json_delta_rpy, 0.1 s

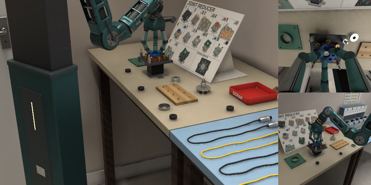R 464 -1 956, 1 0 -100, -82 -58 0, 19, tips 0 -11 151, 19 11 152, -19 11 152. Base. Camera -900 -1110 1477, 69 61 -38, 65 -76 -3

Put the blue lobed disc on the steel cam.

{"arm": {"position": {"x": 0.0, "y": 0.0, "z": -0.8}, "grip": 0.03}}
